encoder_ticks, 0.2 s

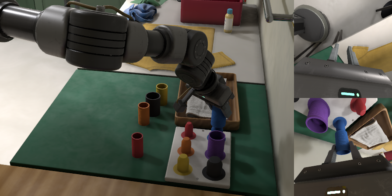R joints 100 65 -120 88 -36 -1 100, 623 -499 112, 54 14 -83, -26 97 0, 39. L joints 114 32 -115 118 -70 13 93, 470 230 182, 0 0 -100, 98 17 0, 27. Torso joints 686. Camera 28 -1213 716, 39 75 -53, 88 -47 -1
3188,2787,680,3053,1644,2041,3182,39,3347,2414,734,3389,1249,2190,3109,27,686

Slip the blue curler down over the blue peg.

3177,2785,680,3051,1654,2038,3180,33,3347,2414,734,3388,1249,2191,3108,27,686
